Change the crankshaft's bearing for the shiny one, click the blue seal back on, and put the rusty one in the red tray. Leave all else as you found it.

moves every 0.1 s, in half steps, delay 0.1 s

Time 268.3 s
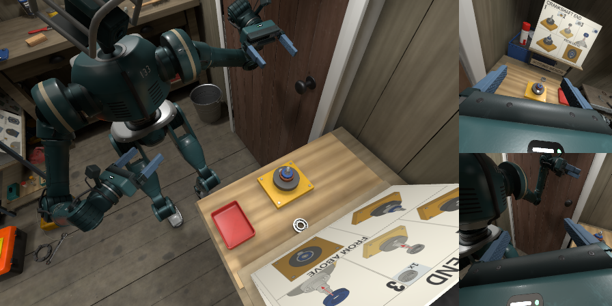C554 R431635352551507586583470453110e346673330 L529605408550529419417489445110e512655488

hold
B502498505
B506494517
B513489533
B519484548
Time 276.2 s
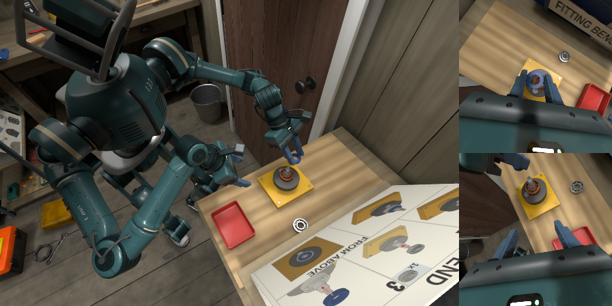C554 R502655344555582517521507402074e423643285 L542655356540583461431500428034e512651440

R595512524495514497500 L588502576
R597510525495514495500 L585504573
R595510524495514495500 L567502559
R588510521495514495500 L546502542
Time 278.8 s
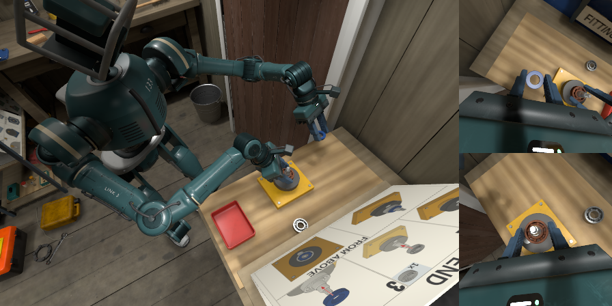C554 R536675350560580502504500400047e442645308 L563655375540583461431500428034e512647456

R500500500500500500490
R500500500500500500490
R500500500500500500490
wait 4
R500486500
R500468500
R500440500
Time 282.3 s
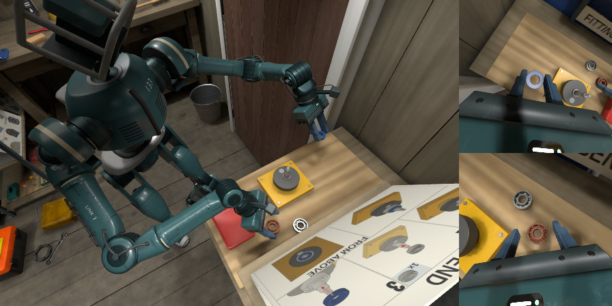C554 R522685312559580486476500403072e423652289 L563655375540583461431500428034e512647456

R592488499498514498500
R578502500498512498500
R551502501498508500500
R525500499
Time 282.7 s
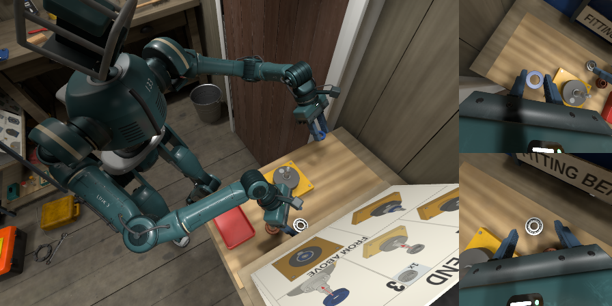C554 R539680312558579481469500405074e437646300 L563656375540583461431500428034e512647456

R513500499500502498500
hold
hold
hold
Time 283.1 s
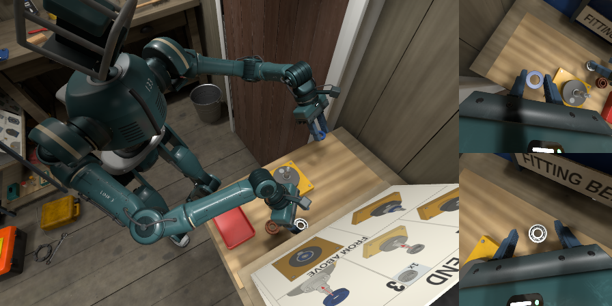C554 R542680312558579480467500406074e439645303 L563655375540583461431500428034e512647456

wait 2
R500514500500500500482
R500528502
R500540502
R502542502
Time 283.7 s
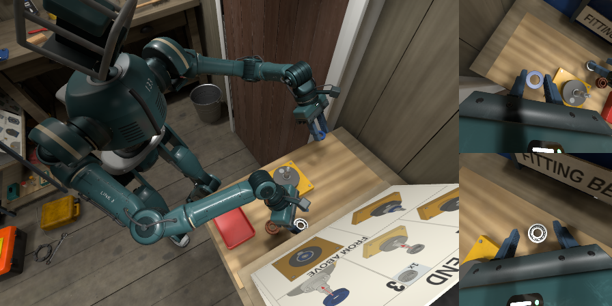C554 R542683312558579480467500406064e439646303 L563655375540583461431500428034e512647456

R500536502
R500524500
R500512500
R500506500
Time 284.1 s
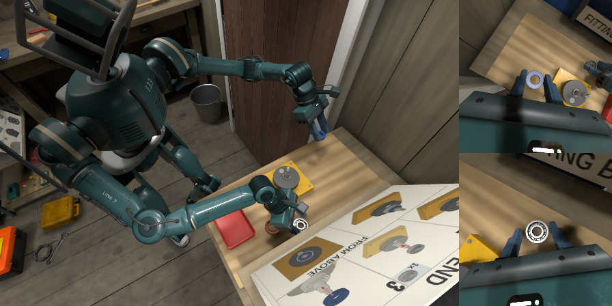C554 R542690312558579480467500406056e439649305 L563655375540583461431500428034e512647456

hold
R500500500500500500460
R500500500500500500460
R500500500500500500460
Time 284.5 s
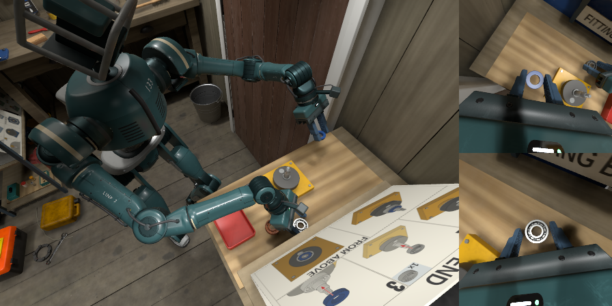C554 R542691312558579480467500406052e439650305 L563655375540583461431500428034e512647456

R500500500500500500490
R500500500500500500490
R500500500500500500490
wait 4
R500482500
R500460500
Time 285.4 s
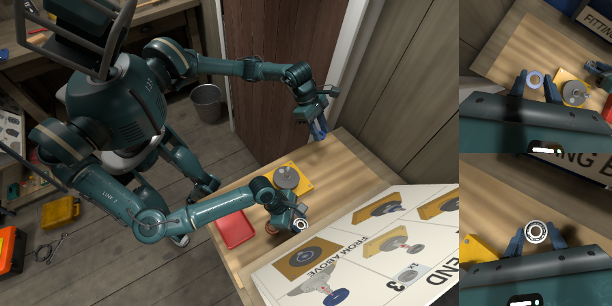C554 R542691312558579480467500406046e438650305 L563655375540583461431500428034e512647456

R500430500
R499410504
R497400516
R496400530500498500500
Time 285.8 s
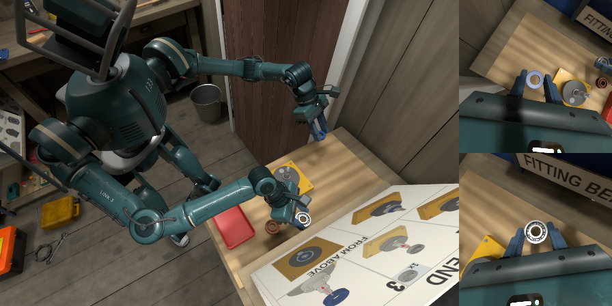C554 R542676313558579480467500406046e439644303 L563655375540583461431500428034e512647456

R491418551500490502500
R488438567500480502500
R487458583500472500500
R484476595500468500500
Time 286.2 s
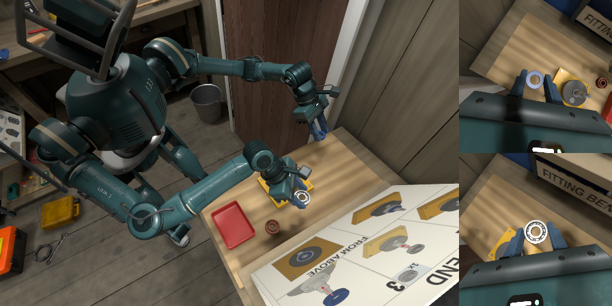C554 R540660324559579485476500403046e442637303 L563655375540583461431500428034e512647456

R482490603500468500500
R481500600500470500500
R485504579500478500500
R492504549500486500500
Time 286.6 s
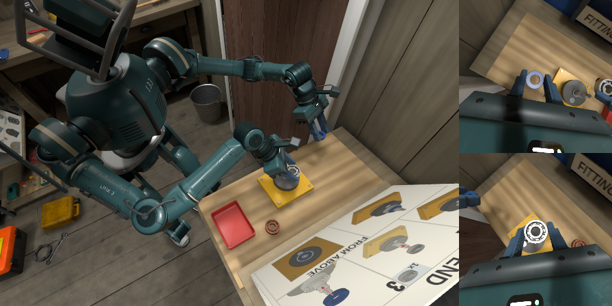C554 R537658345561579498498500400046e444637306 L563655375540583461431500428034e512647456

R497502526502492500500
R497502514
R499500506500498498500
hold
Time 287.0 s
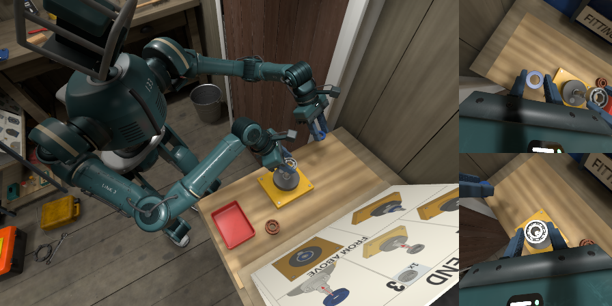C554 R536659350561579502503500400046e445637308 L563655375540583461431500428034e512647456

R500498498500500500500
hold
hold
hold
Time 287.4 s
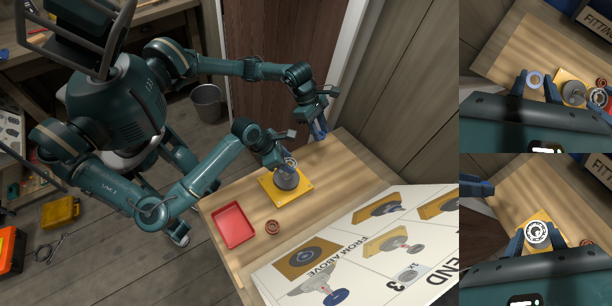C554 R536659350561579502503500400046e444637308 L563655375540583461431500428034e512647456

R500518502
R498536502
R498546500e492530500
R498546500e491532502
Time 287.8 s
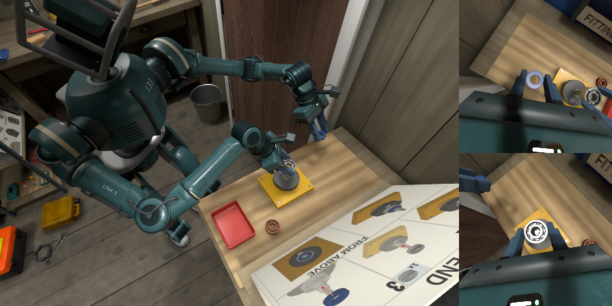C554 R536663350561579502503500400046e444639308 L563655375540583461431500428034e512647456

R500542500
R500538500
R500534500
R500530502500500500516
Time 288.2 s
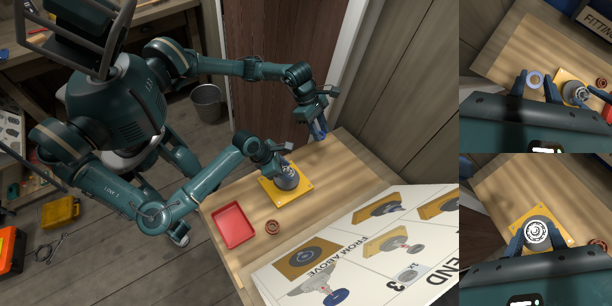C554 R536672350561579502503500400046e442645308 L563655375540583461431500428034e512647456

R500518502
hold
hold
hold
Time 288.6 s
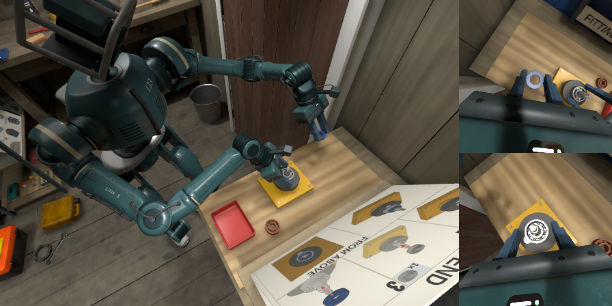C554 R536675350561579502503500400062e442647308 L563655375540583461431500428034e512647456

hold
R500480498
R498456498 L498500498
R497426495 L490500490
R495412485500502500508 L476502479
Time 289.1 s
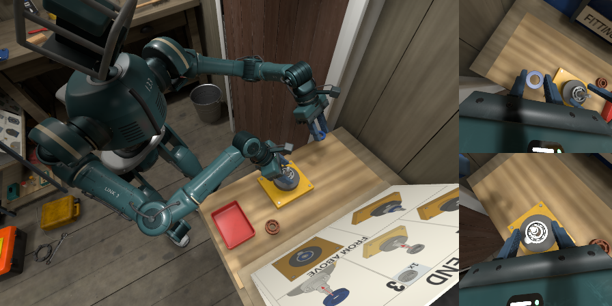C554 R536671350561579502503500400062e442645308 L563656375540583461431500428034e512647456

R482434449502510502500 L453504459
R468472411501518506500 L436508444e500518461
R460502391501522506500 L428508434
R460512389501522506500 L426508433
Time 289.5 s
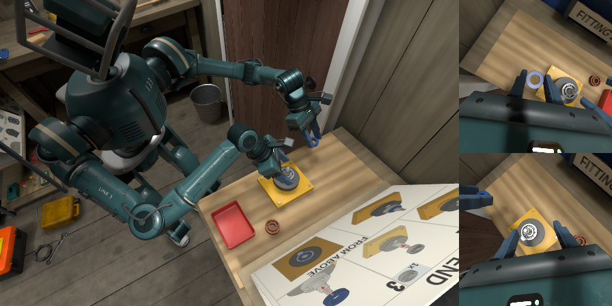C554 R532658341560580498496500400070e441639302 L555656368541583461431500428034e512649451

R460528398501524506500 L425506437
R463548404501524506500 L431508440500502500500
R473572427499516504500 L448506454
R482590449 L467504471
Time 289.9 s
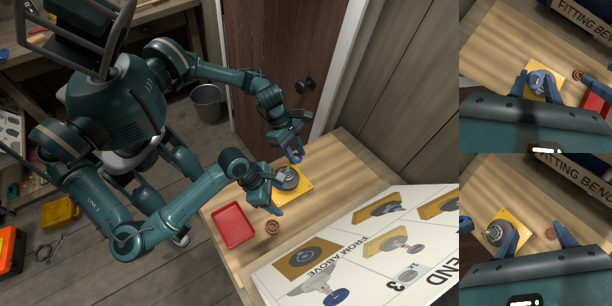C554 R523664319556582489480501402070e431642291 L540658354541583461431500428034e512651441

R491578476 L483502486
R496552491 L491500492
R498528500 L497500497
R500514500
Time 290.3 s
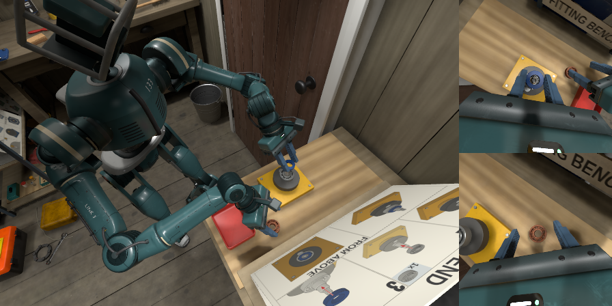C554 R521679312555583487477500403070e425649289 L535658350540583461430500428034e512652437

hold
hold
hold
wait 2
R500514502500500500488 L500518500
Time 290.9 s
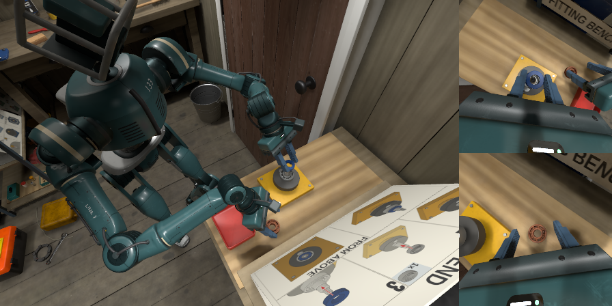C554 R521681312554583487477500403070e424650289 L535658350540583461430500428034e512652437

R499528504 L500534500
R497540503 L500546502
R498540502500500500495 L502544502
R498534502 L500540500
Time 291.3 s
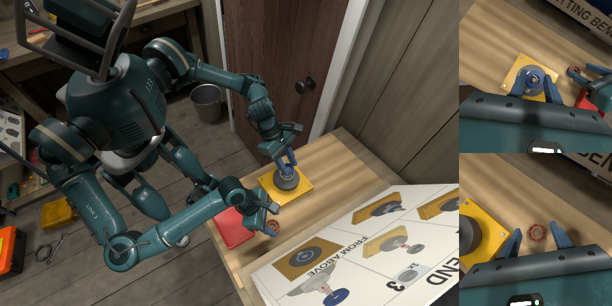C554 R521685312554583487477500403058e424652290 L535664350540583461430500428034e511655438

R500526502 L500530500
R500512500 L500518500
hold
hold
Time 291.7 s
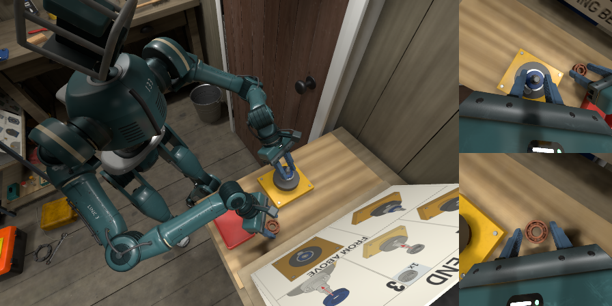C554 R520691312554583487477500403056e423654290 L535670350540583461430500428034e509657440

R500500500500500500460 L500502500502500500510
R500500500500500500460 L500502500502500500508
R500500500500500500460 L500502500500500500500
R500500500500500500460
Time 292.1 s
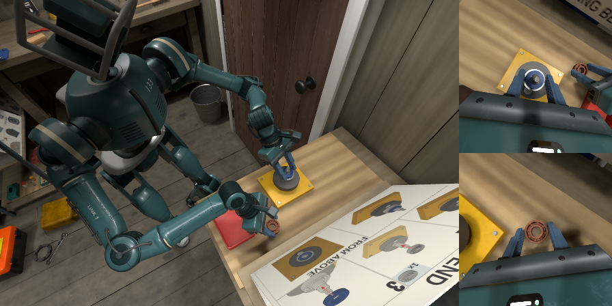C554 R520691312554583487477500403047e423654290 L535671350540583461430500428042e509657440

R500500500500500500490 L500498500
R500500500500500500490 L500488500
R500500500500500500490 L500480500500500500483
L500484500
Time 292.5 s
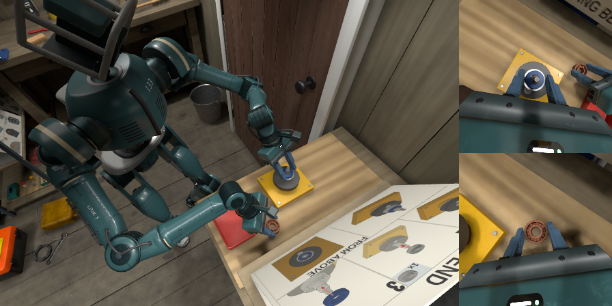C554 R520691312554583487477500403046e423654290 L535670350540583461431500428042e510657440

L500492500
hold
hold
L500506500
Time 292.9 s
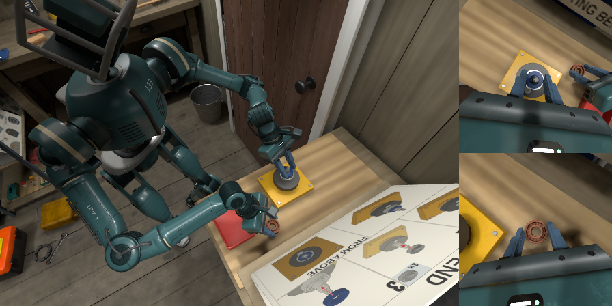C554 R520691312554583487477500403046e423654290 L535668350540583461430500428034e510656439

L500512500
L500516500
L500514500
L500520500
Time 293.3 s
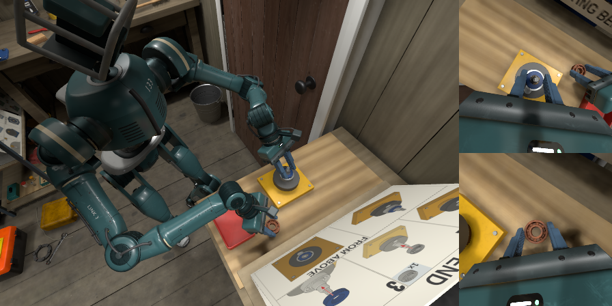C554 R520691312554583487477500403046e423654290 L535669350541582461430500428034e510657440

L500526500
L500528500
hold
L500512500
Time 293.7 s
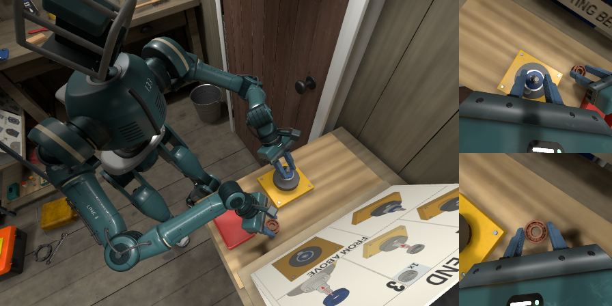C554 R520691312554583487477500403046e423654290 L535669350542581460431500428034e509657440

L500498500503500505510
L500496500
hold
hold
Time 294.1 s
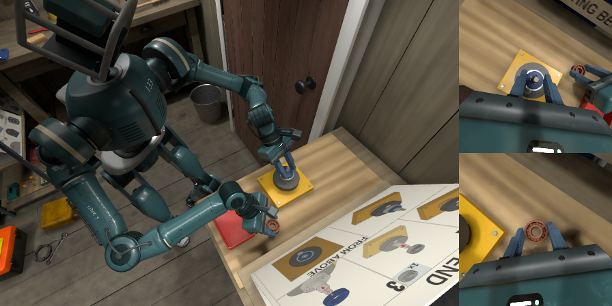C554 R520691312554583487477500403046e423654290 L535669350540583461430500428034e510657440

hold
hold
hold
L500506500
L500512500
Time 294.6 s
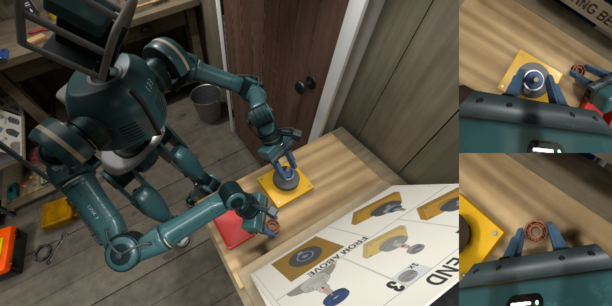C554 R520691312554583487477500403046e423654290 L535669350540583461430500428044e510657440

L500512502
hold
hold
L500500500500500500460
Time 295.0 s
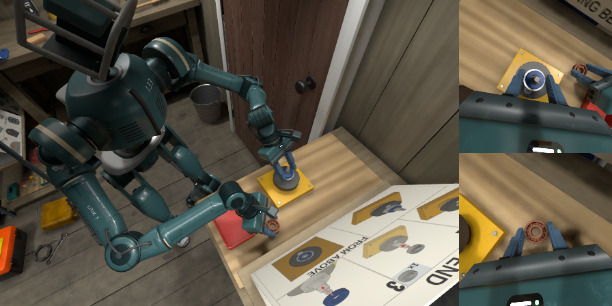C554 R520691312554583487477500403046e423654290 L535671350540583461431500428044e509657440

L500500500500500500460
L500500500500500500461
hold
hold
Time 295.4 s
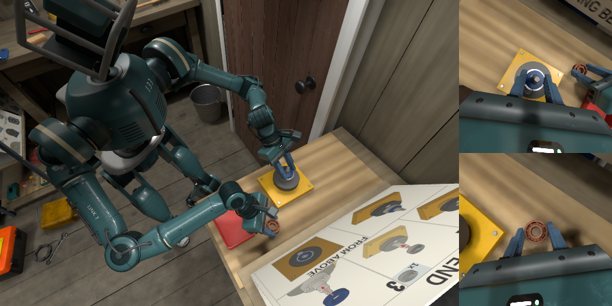C554 R520691312554583487477500403046e423654290 L535671350540583461431500428034e509657440

L500496500
L500492500
hold
hold
hold
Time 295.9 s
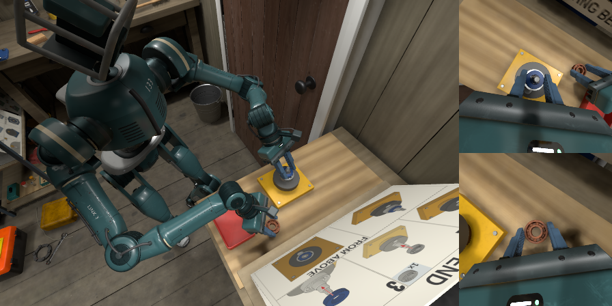C554 R520691312554583487477500403046e423654290 L535670350540583461431500428034e510657440

L500482498
L500464498
L500454500
L500460500
